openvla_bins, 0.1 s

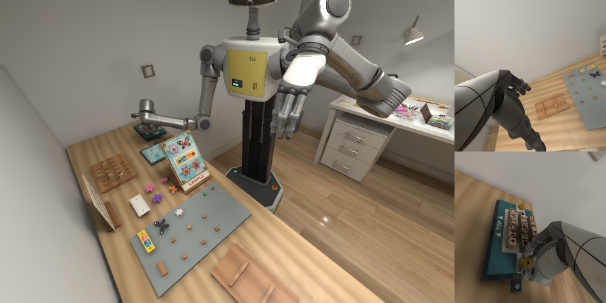R -485 -147 1266, 3 79 61, -24 -59 77, 19, tips 15 31 134, 26 66 135, 6 68 135, -11 46 60. L 145 -79 467, 4 78 63, 53 -55 65, 104, tips 9 10 133, 25 -112 135, 7 -113 135, -11 -113 131. Base. Camera 712, -4 -78 -63

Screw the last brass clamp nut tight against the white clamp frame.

128 128 128 129 129 128 49 128 128 128 128 128 128 128 128 128 128 128 128 128 128 128 128 128 128 255 128 128 128 128 128 128 128 128 128 128 128 128 128 128 128
